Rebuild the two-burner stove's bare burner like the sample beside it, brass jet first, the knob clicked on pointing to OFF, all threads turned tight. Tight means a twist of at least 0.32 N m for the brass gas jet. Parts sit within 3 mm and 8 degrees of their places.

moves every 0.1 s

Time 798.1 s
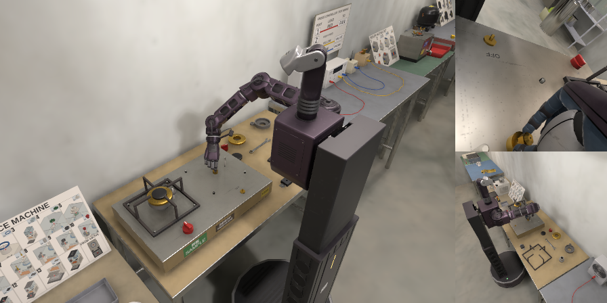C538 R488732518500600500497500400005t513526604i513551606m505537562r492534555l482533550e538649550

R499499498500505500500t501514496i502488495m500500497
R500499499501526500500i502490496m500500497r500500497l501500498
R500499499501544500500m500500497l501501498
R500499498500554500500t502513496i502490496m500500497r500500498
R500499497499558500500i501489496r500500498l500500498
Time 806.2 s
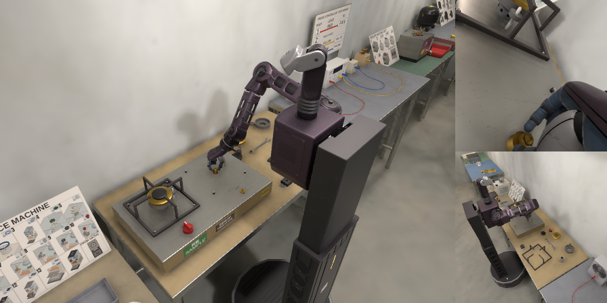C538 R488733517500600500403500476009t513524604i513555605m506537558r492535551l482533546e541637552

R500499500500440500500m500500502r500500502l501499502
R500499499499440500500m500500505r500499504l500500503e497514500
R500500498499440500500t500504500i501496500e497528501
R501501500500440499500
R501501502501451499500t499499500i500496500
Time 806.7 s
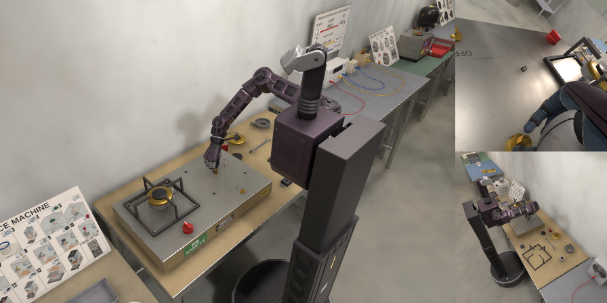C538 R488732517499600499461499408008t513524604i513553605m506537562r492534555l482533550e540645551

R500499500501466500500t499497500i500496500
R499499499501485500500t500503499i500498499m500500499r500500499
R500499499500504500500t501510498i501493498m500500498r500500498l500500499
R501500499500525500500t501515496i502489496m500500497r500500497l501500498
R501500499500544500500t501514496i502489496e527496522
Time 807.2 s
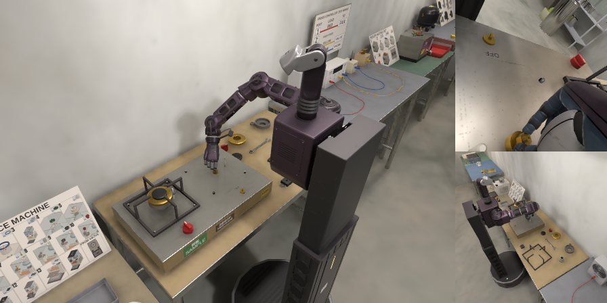C538 R488733517500600500487500401003t512527604i513549605m506537561r492534554l482533549e538647550

R501500499500555500500i502488495m500500497r500500498l501500498
R500499498499559500500t503512496r500500498l500500498
R500499498500552500500m500500497r500500498l500500498
R500499498500539500500r500500498l500500498e488477488
R500499499500530500500e493490493
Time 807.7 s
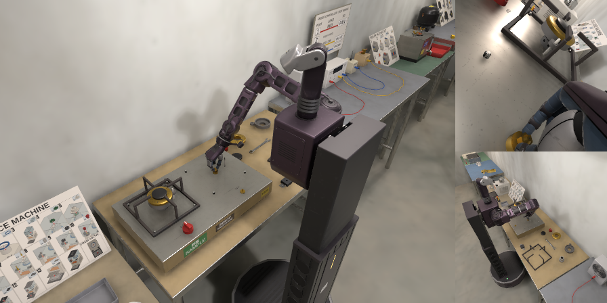C538 R488733517500600500416500446002t511528604i513548604m506537557r492533551l482533546e541636551

R501500499500528500500t504513496i502489496m500500498r500500498l500500498
R501500499501531500500e499501499
R500499498501542500500e503516504
R500500498500552500500m500500498r500501499l500501499e508535510
R501500498500557500500e507551508
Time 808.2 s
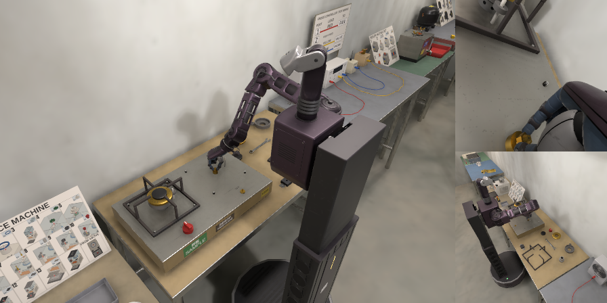C538 R488733517499600500400499499002t512528604i514549605m506537555r492533549l482533544e542641552

R501500498500559499500
R501500498500559499500e480533482
R501500497500559499500i502487495m500501499r499501499l500501499e461499466
R501500497501559499500e450477451
R500500498502555500500
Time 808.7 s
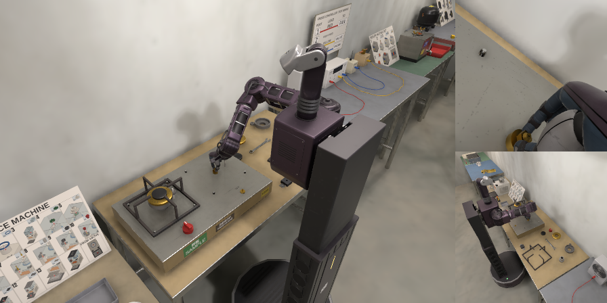C538 R488733518500600499455501589002t514529604i514550605m506538553r491535547l482535543e530649542

R500499497501542500500
R501499498500524500500t501507498i501491497r500501500e485490478
R501500498500503500500t500502500i500498500r500501500
R501500498500483500500t500498500i500501500r500499500e506500509
R501500498500463500500t500497500i500503500r500499500e519509527
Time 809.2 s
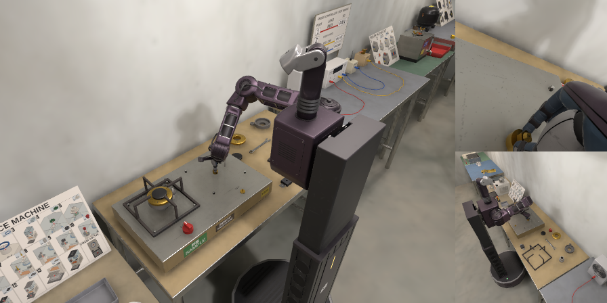C538 R488733517500600500482500598004t514528604i513552606m506538553r491536547l482535542e523645534

R500500499500449500500
R500500499500442500500e526494530
R500499499500442500500
R500499499500441500500e526485524
R500499499500440501500t500499500m500499502r500500501l500500501
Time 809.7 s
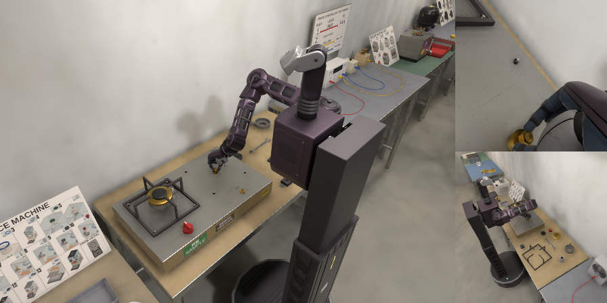C538 R488733517500600500410500544007t514526604i513554605m506538553r491535547l482535542e536642547

R500499499499440500500t499498500i499501500m500499505r500499503l500499503e520483515
R500500500499441500500m500498506l501497504
R500499500500441500500t499498501i500501500m500498504r500499505l500499503
R500500500500441500500i500501500m499499503r500500504
R500499499499441500500r500500503l500500501e497508499
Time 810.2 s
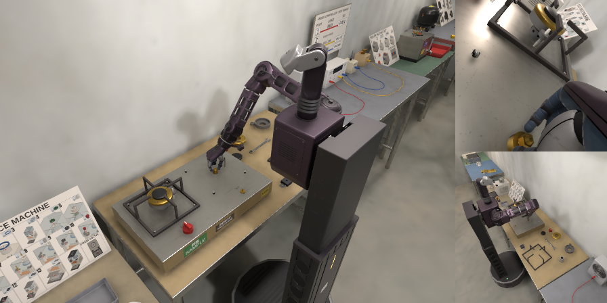C538 R488733517500600501416500445009t513523605i513555605m506535559r492533553l481533547e542637552

R500499499499441500500t500506500i500495500m499501504r500500503l501499504e496522500
R500499499500441500500i500495500m500501503e496534500
R500500501501446500500t500502500i501495500
R500500501501460499500t499504499i500498499
R499500499500475499500t500508497i501494498m500500498r500501498l500501499e496523495
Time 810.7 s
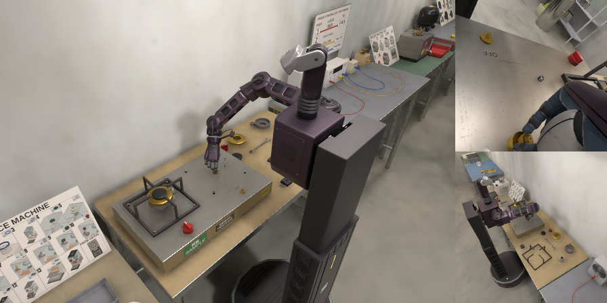C538 R488733517500600500494500400004t513526605i513550605m505536562r492533556l482532550e538649550

Rt501514496i502489496m500500497r500500497l501500498
R500499499500497500500t501516495i502489496l501500498
Rt500515495i502488496m500500497r500500498l501500498
R499499498i502488495r500500498l500500498
Rm500500497r500500498l500500498
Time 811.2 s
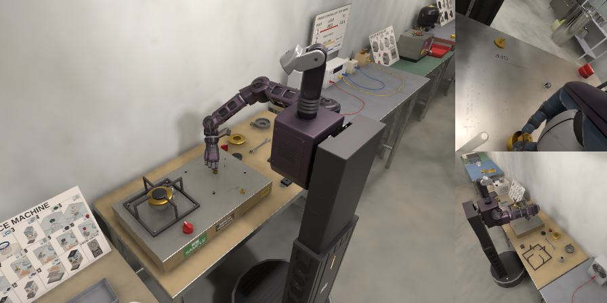C538 R488733518500600500504500400002t514528604i514549605m505537558r492534552l483533547e538653550

Rr500500498l500500498
R500499498500506500500e505501504
R500499498500514500500m500500498r500500498l500500498e511503509
R500500498501529500500
R500500498501545500500
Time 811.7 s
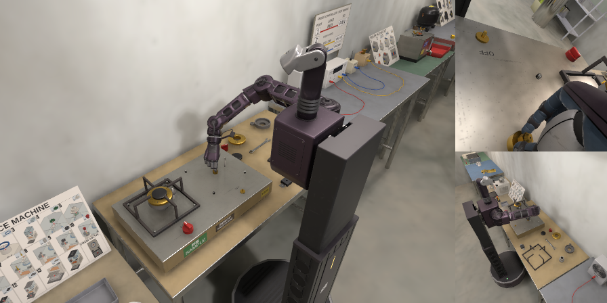C538 R488733517500600501477501403002t513528604i515548604m505537555r492533549l482533544e542653553

R499499498500555500500i501489496m500500498r500501498l500501499
R499499497499558501500
R498499499500546501500
R498498500500530501500t502514495m500501499r500501499l500501499
R497499501500518501500e494490494
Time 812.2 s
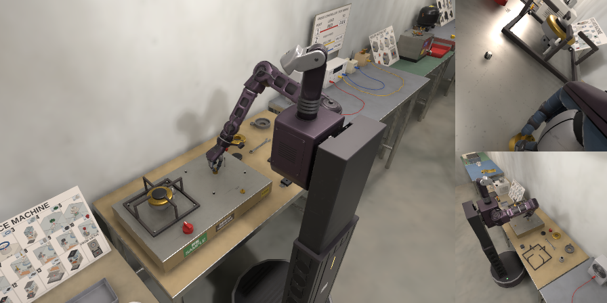C538 R488733517500600500418500443000t513530604i514547604m505537553r492535547l482534543e541636551

R498499501500514501500e499499499
R499499501501513500500
R499499501501512500500e499498499
R498499501500513500500
R499499501500513500500t501512496i501488495r499501500
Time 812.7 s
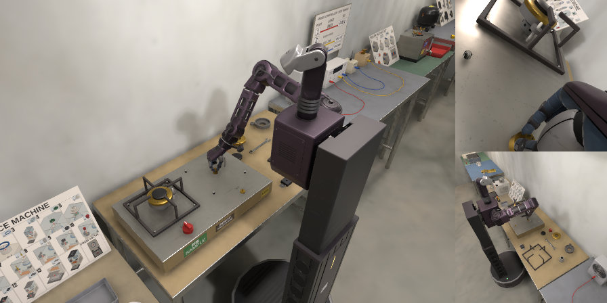C538 R488733517500600499406500466000t514531604i514548604m505538553r492535547l482535543e540635550

R499500501500514500500e501502501
R498499501500527501500e504512505
R498499501500544501500e510531511
R499500501501555500500
R501500502501558499500e500549500
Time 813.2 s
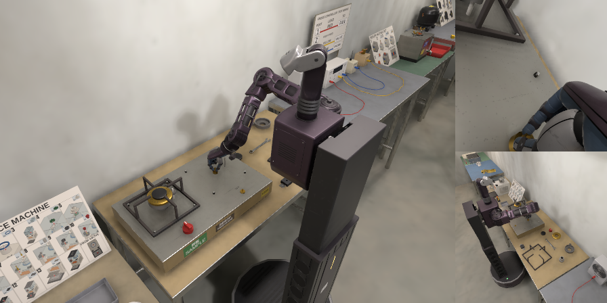C538 R488733517500600499405500530000t516532604i513548604m505538553r491536547l482535543e542644553

R501500501501559499500e488541489
R502500501500559499500e473517476
R502500501501558500500t498510496e454484457
R503500500502558500500e452471450
R503499500502547500500
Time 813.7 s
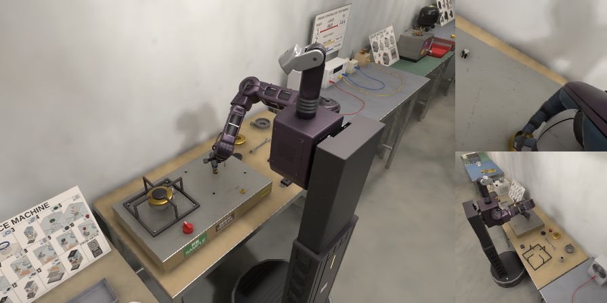C538 R487733517500600500474500597000t517533604i513549605m505538553r491536547l482535543e527648539

R503499499501532500500t497508497i502489496
R504500499500511500500t499503499i501495499
R504500499500492500500t500499500i500501500
R504500499500470499500t499497500i499502500e513503519
R502500499500453500500t498496500i499503499e522502530
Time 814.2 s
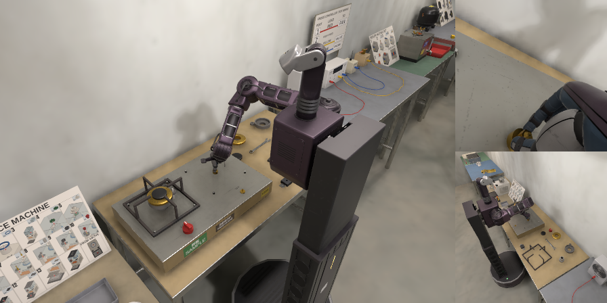C538 R488733517501600500467500595003t518530604i513553605m505538553r491536547l482535543e524646535

R501500500499443501500
R499500500499441501500e526489528
R499500499500439500500t500499500
R499499498500440500500e525483522
R500498498500439501500
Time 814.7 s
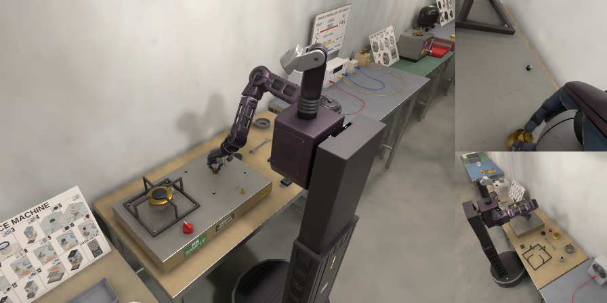C538 R488733517501600500403501524006t516528604i513554604m505538553r491536547l482535543e537641549

R500499499500439501500t499498500m500500502r500500501l500500501e517485512
R500500499500439501500t498497501i500500501m500499504l500500502
R500499500500440500500i500501501r500498505l500499502
R500499499500440500500t498497501m500499506r500499503l501498505
R500499499500439500500t498503500i500497500m500500507r500499506l501498506e497517500
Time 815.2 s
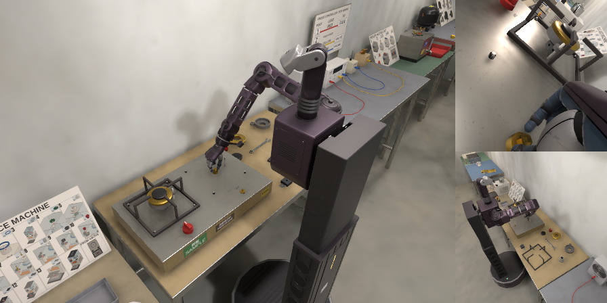C538 R488733517499600500430499429009t514524605i513555605m505536559r491534551l482533547e541637552

R501500499500439500500t498506500i500495500e496530500
R502500501501441500500t498502499
R501500501501453499500t499504499i500499500
R500500500501468499500t500507497i501496498m500500499l500501499
R500500499501488499500t501513496i502491496m500500497r500500498l501500498e503518501
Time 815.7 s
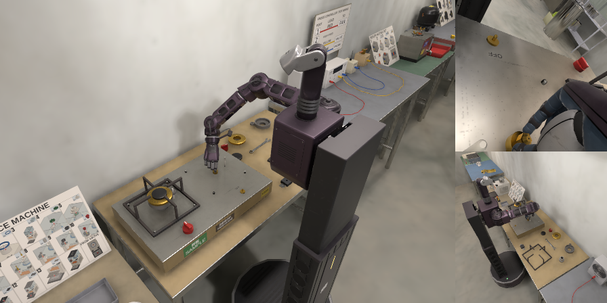C538 R488733517500600500500500400004t514527604i513550605m505537562r491534555l482533550e537648549

R500500499500507500500t500516495i502488495l501500498
R501500500500529500500m500500497r500500498l501500498
R500500499501546500500t500513496i501492497m500500497r500500498l501500498
R499500499501555500500t500510497i501494498r500500498l500500498
R499499498500558500500t501511496i501492497m500500497r500500498l500500498
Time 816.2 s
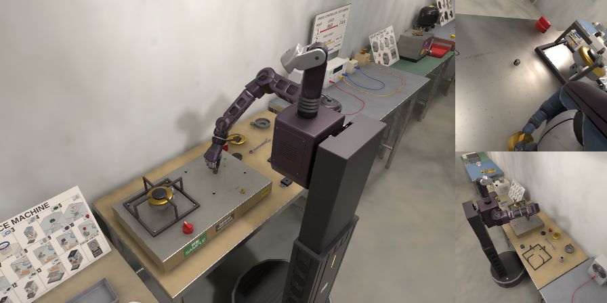C538 R488733517501600500439500420002t513528604i514549604m506537558r491534552l483533547e544645554

R499499499499549501500t501513496i501490497r500500498l500500498
R498499500500536501500t502513496m500500497r500500498e489480489
R498499500501528501500i502490497r500501498l500501498
R499500501501526500500t501514495i502490496m500500498r500501498e496497496
R499500501500529500500i502489496m500501498r500501498e501502501
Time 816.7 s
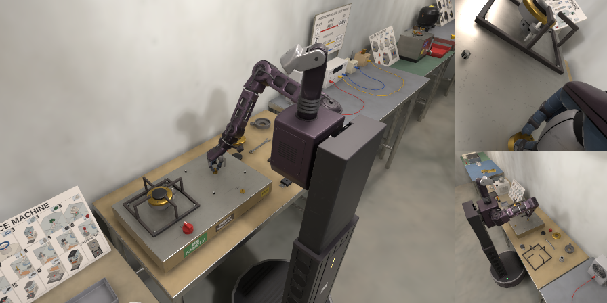C538 R488733517500600499405500469000t514530604i514548604m506537554r492535548l482534544e540635550

R499500500500541500500e505517506
R499500500501552500500e508535510
R500500500501557500500e508550509
R501500501500558499500
R501500501500559499500e481531483
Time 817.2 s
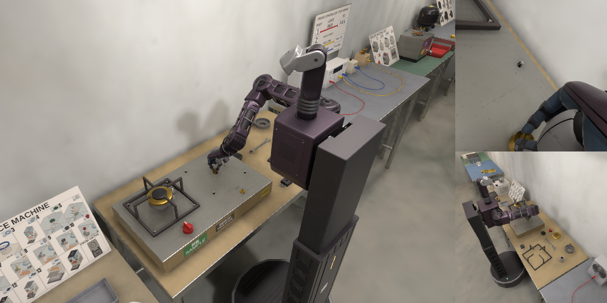C538 R488733517500600499417501556000t514531604i514549605m506538553r492535548l482534544e542652552

R501501500501559499500e462500467
R502501500502559500500t500511496i501487495r500501499l500501499e450476451
R502500500502554500500e456470451
R503500500501541500500
R504500500500525500500t500507498i501492497
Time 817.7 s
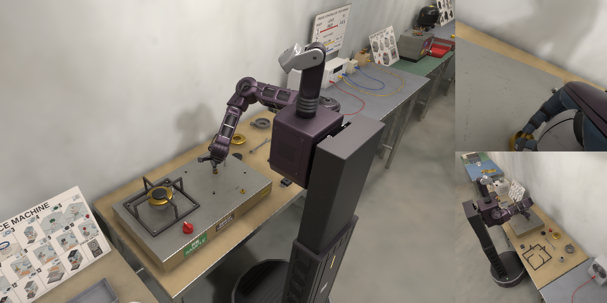C538 R487733517500600500489500599000t515531603i513550605m506538553r492536547l482535543e524646534

R504500500500503500500t500502500i501498500
R504500499501483500500t499498500i500501500e504498506
R503500499500463500500t498497500i500503500e516504523
R501500500500449500500t498496499i500503499
R500500500500441500500t499498500e527492532
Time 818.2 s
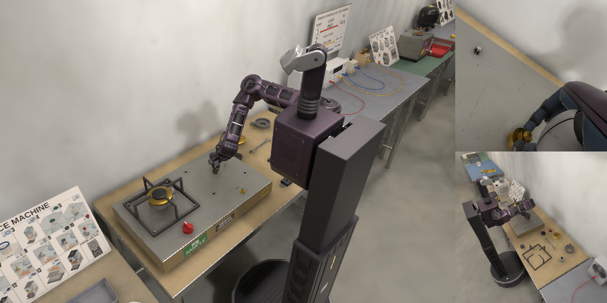C538 R488733517500600500443500582006t515528603i513554605m506538553r492536547l482535543e528646540

R499500499500439501500
R499500499500440501500t499498500m500499502r500500501l500500501e525484523
R500499499500440501500
R500498499500440500500t499498500m500499505r500500503l501498502
R500498500500440500500t499498501i499501501m500500505r500499503l500499503e516486511
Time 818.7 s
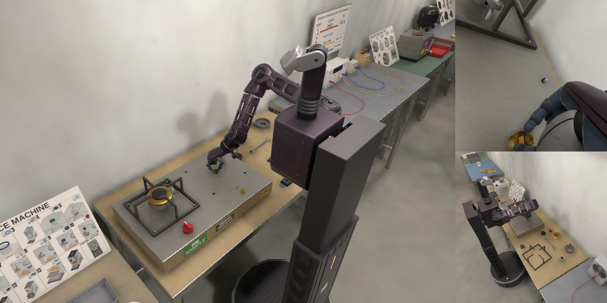C538 R488733517500600500400500495008t514525604i514554605m506537556r492536549l482533544e540639551

R501500500500439500500t499498501m500500505r500498505
R501500500500440500500m500500504r500499504l500501503
R501499500500439500500r500499504l501499504e498508500
R501499499500439500500t499505500i500494500m499500502r500500503e498521501
R502500500500440500500t499501500e497534501
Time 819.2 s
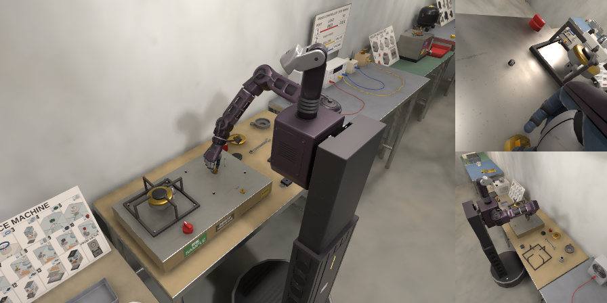C538 R488733516499600499453499412009t513523605i513553606m505537562r492534555l482533550e541641552

R502501502501444499500i501494500
R502501502501458499500t500506498i501497498
R501501500501474499500t501513497i502491497m500500498r500500498l500501499e496523495
R501500500501487500500t501518495i502487495l500500498
Rm500500497r500500497
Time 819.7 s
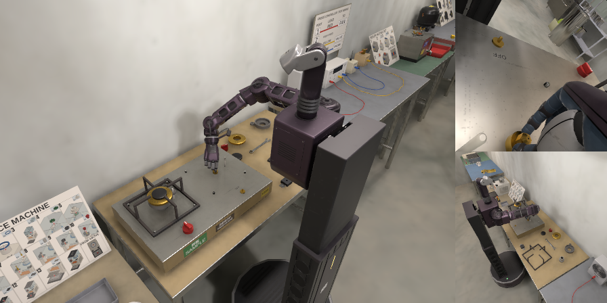C538 R488733517499600499504499400003t513527605i514548605m505537560r492534554l482533548e539653550

Rt500515495m500500497l501500498
Rt500509497i501492497r500500498l501501498
Rt500506498i501495498m500500497r500500498
R500500499501505499500r500500498l500500498e506503504
R500500499500514499500m500500497r500500498l500500498
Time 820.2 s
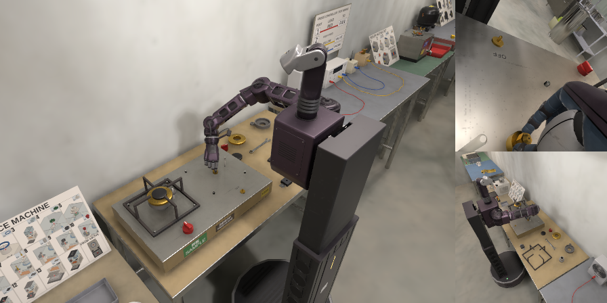C538 R488733517500600500500500400004t513526604i514549605m505537556r492534551l483533546e539654550

R500500499500529500500
R500500499501545500500r500501499l500501499
R500500499501555500500t500508498
R500500498500558501500t501509498i501493498r499501499
R500500499499547501500t502510497i501491497m500501499r499501498l500501499
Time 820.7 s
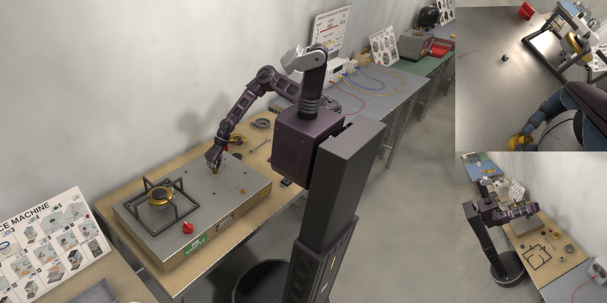C538 R488733517500600500427500432002t512528604i514549605m505537555r492535549l482534544e544643554

R499499500499530501500t503511497i501490497
R499499500500517500500t503512496i501488496m500501499e494490494
R499500501501513500500i501489496r500501499
R500500501501513500500t500508498i500494498m500500499l500500499
R500500501501513500500t500507498e499499499
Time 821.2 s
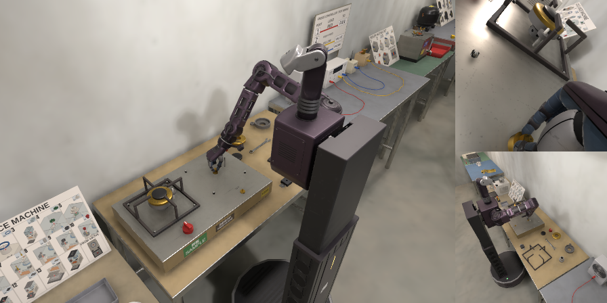C538 R488733517500600500410500457002t514529604i513549605m505538553r491536547l482535543e540636551

R500500501500513500500t500508498i501491497
R500500501500513500500t500509497i502489496
R500500501500514500500t500511496i502488495e501501501
R499500500500526500500t500512496i502487495e503510504
R499500500500542501500e507526509
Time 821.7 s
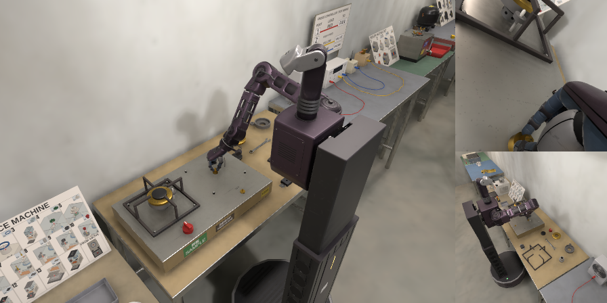C538 R488733517500600500401500490001t514529604i514548605m505538553r491536547l482535542e541637551

R500500500500554500500i502487495e510544511
R501500501500558499500t500513496e502548502
R502500501500559499500e487538488
R502501501501560499500e470515474
R502501500501559500500e455485459
